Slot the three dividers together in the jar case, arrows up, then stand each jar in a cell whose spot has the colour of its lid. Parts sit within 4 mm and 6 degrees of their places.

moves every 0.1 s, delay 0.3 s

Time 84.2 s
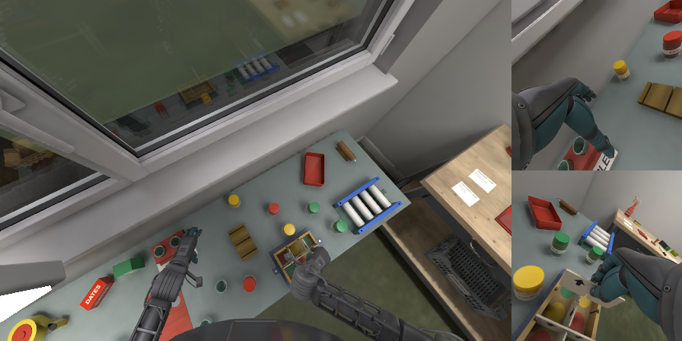C568 R557711240503600506588495547000t515539624i524552626m506553625r490543556e607629186 L438705247500600500499500400096t515512623i521394624m504394625r487393622e419615145 E500569

hold
R500505501501500500500t500510497m500497499
R500510501
R500513500
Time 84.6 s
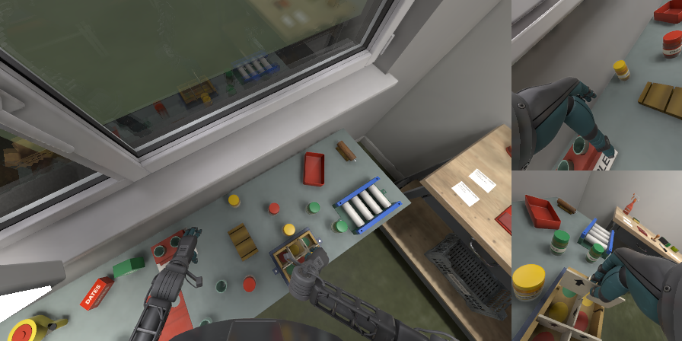C568 R557714240502600507589495546000t515539624i524552626m506553625r490543556e606629186 L438705247500600500499500400096t515512623i521394624m504394625r487393622e419615145 E500569

R500512500
R500512500
R499512500
R500508500
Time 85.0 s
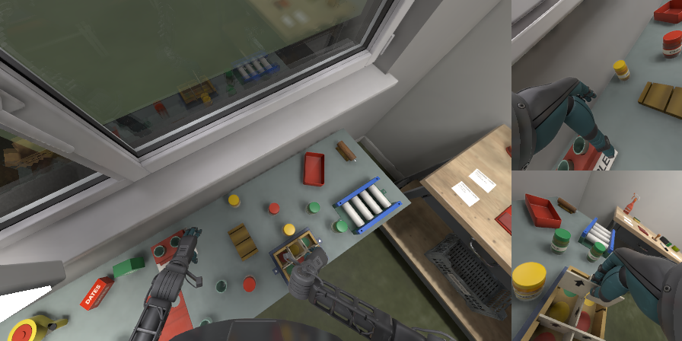C568 R557718240503600507589494546000t514539624i524552626m506554625r490543556e604631186 L438705247500600500499500400096t515512623i521394624m504394625r487393622e419615145 E500569

hold
hold
hold
R499494501500501499500
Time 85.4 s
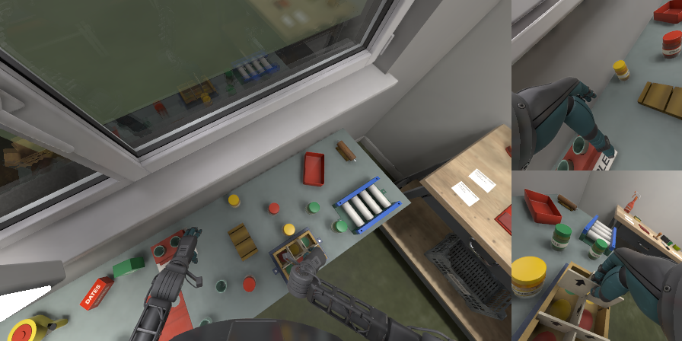C569 R560720240503600507588494547000t514539624i523552626m506554625r490543556e606631186 L441704246500600500500500400096t515512623i521394624m504394625r487393622e423614144 E500569

R499486501501502497500e502500501
R499482501501503496500
R498484501501503495500t502510496m500495497
R498490501
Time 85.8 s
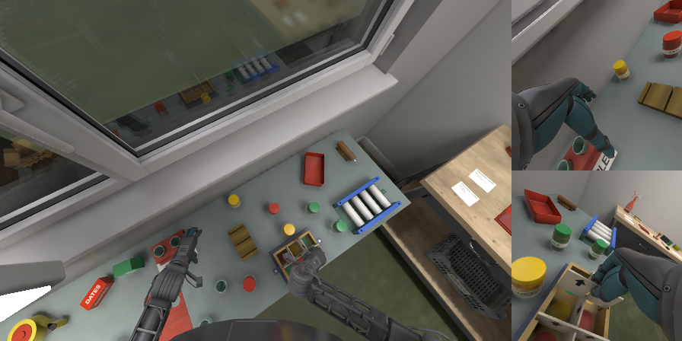C569 R560719241504600508589493546000t514539624i524552626m506554625r490543556e607631186 L441704247500600500500500400096t515512623i521394624m504394625r487393622e423615144 E500569

hold
hold
hold
hold
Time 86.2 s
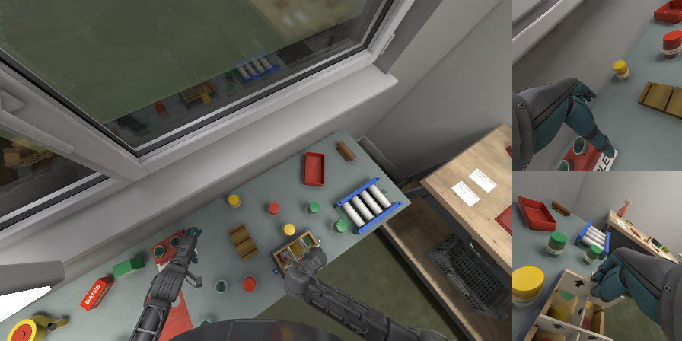C568 R557714241509599508590488542000t515539624i524552626m506554625r490543556e602632186 L438705247500600500499500400096t515512623i521394624m504394625r487393622e419615145 E500569

R500501500500500499500
R499501500501501498500
R499502500502501498500
R500504500
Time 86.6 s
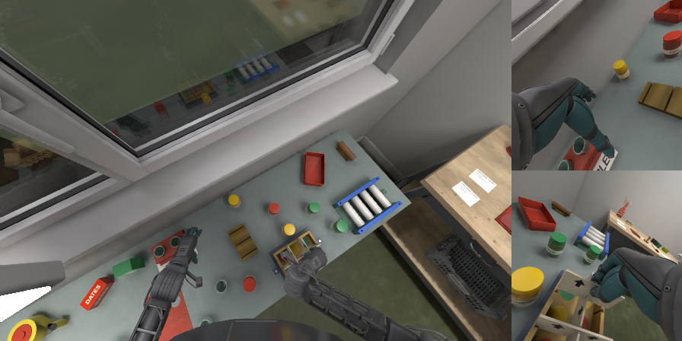C568 R557714241510599509590487542000t515539623i524552626m506554625r490543556e602632186 L438705247500600500499500400096t515512623i521394624m504394625r487393622e419615145 E500569

R500505500
R500506500
R500506500
R500506500
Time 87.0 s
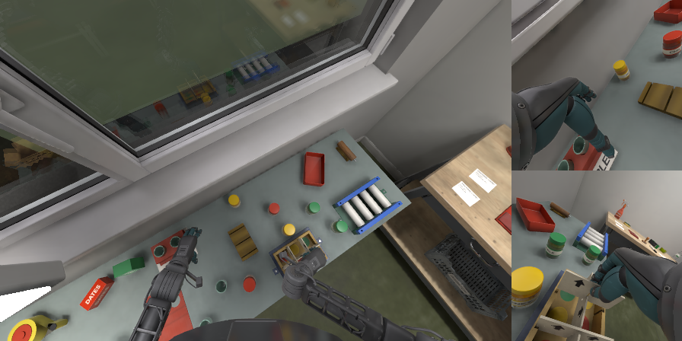C568 R557715241511599510590486541000t515539623i524552626m506554625r490543556e600633186 L438705247500600500499500400096t515512623i521394624m504394625r487393622e419615145 E500569

R500506500
R500506500
R500506500
R500506500
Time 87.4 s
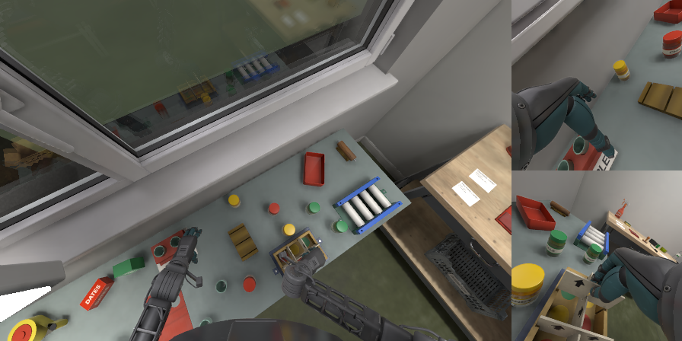C568 R557718241511599510590486541000t515539623i524552626m506554625r490543556e599634186 L438705247500600500499500400096t515512623i521394624m504394625r487393622e419615145 E500569

R500506500
R500505500t502510497m499496498
R500503500
hold
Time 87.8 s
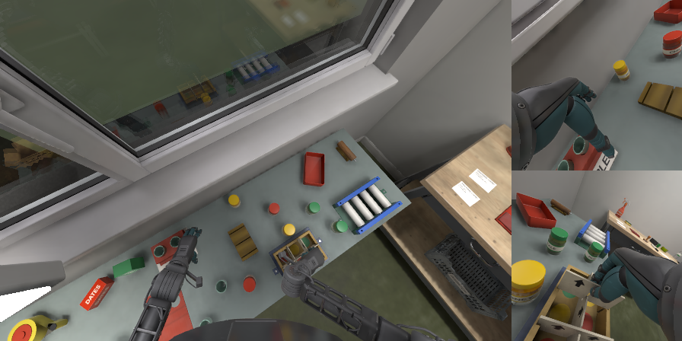C568 R557720241511599510590485541000t515539623i524552626m506554625r490543556e598634186 L438705247500600500499500400096t515512623i521394624m504394625r487393622e419615145 E500569

R500501500
hold
R500501500t503511496i498493497m500495498
R500504499t504518493i497489495m500492496
R501508499501500500500t504520492m500491496
R501510499
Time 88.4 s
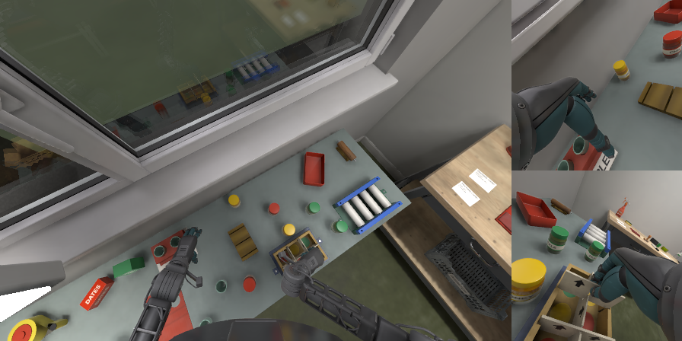C568 R557721241511599510590486541000t515539624i523552626m506554625r490543556e598635186 L438705247500600500499500400096t515512623i521394624m504394625r487393622e419615145 E500569

R500509500i498489495
R500506500
R500503500
hold
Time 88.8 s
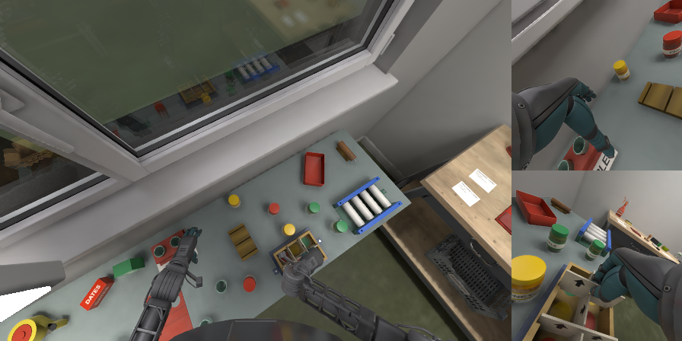C568 R557724240511599511590485541000t515539623i523552625m506553625r490543556e597635186 L438705247500600500499500400096t515512623i521394624m504394625r487393622e419615145 E500569

hold
Rt502516494i497491496m499492496
Rt501506498i499497499m500497499
Rt500499500i500501500m500501500
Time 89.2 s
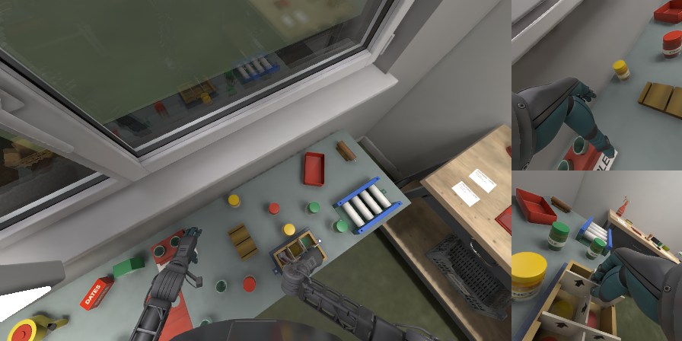C568 R557725240511599511590485541000t515539624i524551625m506553625r490543556e597636186 L438705247500600500499500400096t515512623i521394624m504394625r487393622e419615145 E500569

Rt500497500i500503500m500503500
R500500500t500495500i500506500m500505500
Rt500493500i501509500m500507500r500498504
Rt500495500i500507500m500505500r500499505
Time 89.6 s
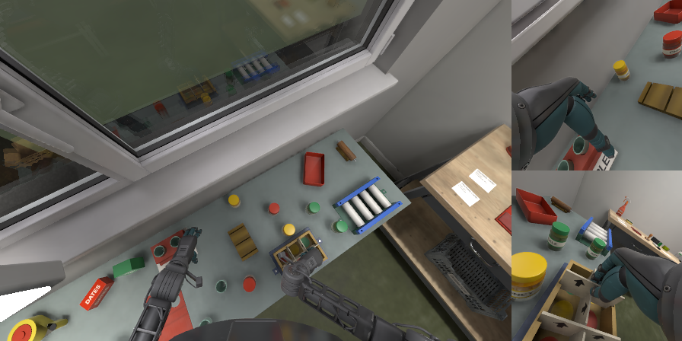C568 R557725240511599511590485541001t515538624i524553626m506555625r490543556e597635186 L438705247500600500499500400096t515512623i521394624m504394625r487393622e419615145 E500569

Rt500498501r500499505
Rr500499505
Rr500499505
R500499500
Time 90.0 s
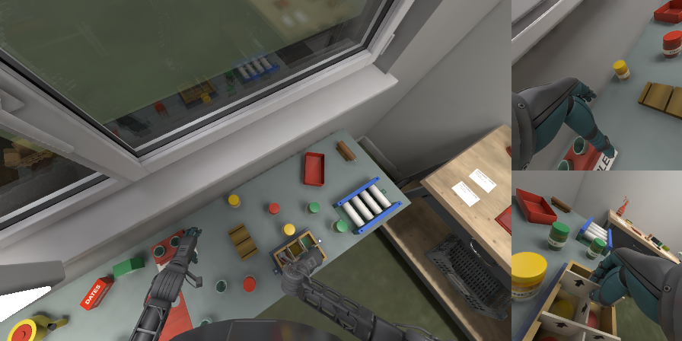C568 R557725240511599511590485541014t515532624i524561625m506561625r490542560e597635186 L438705247500600500499500400096t515512623i521394624m504394625r487393622e419615145 E500569

R500493500
R500487500e508496501
R501485501
R503486502
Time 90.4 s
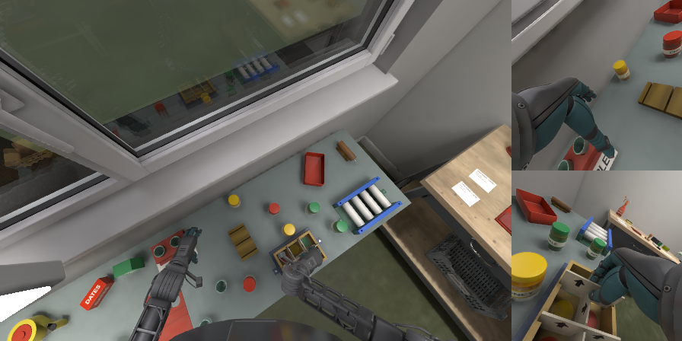C568 R557725240511599511590485541015t515532625i524562625m506561625r490541565e597635186 L438705247500600500499500400096t515512623i521394624m504394625r487393622e419615145 E500569

R506491502
R509496503
R507501503
R504505502
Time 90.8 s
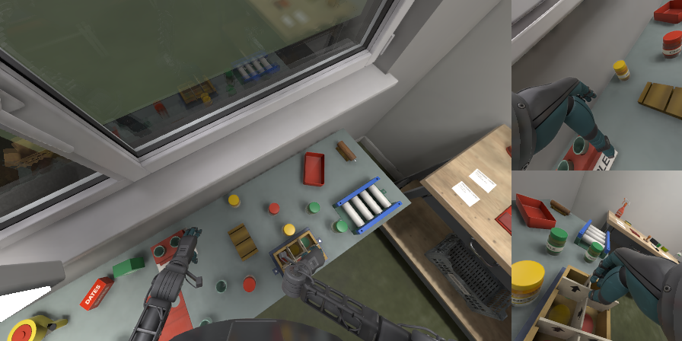C568 R558719241511599511590485541015t515532625i524562625m506561625r490541566e600633186 L438705247500600500499500400096t515512623i521394624m504394625r487393622e419615145 E500569

R501508500
R500510500
R500511500
R500511500
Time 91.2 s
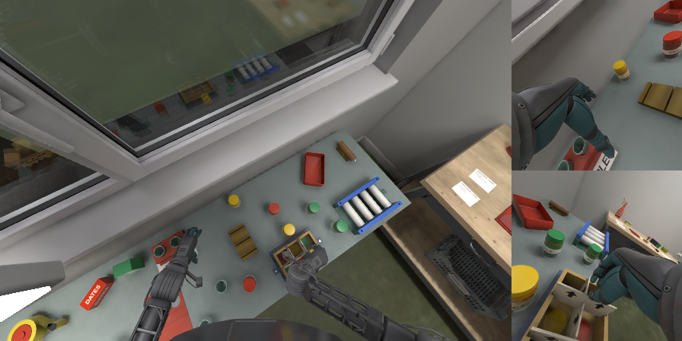C568 R560720242511599511590485541014t515532625i524562625m506561625r490541566e601633186 L438705247500600500499500400096t515512623i521394624m504394625r487393622e419615145 E500569

R500511500
R500511500
R500508500
hold
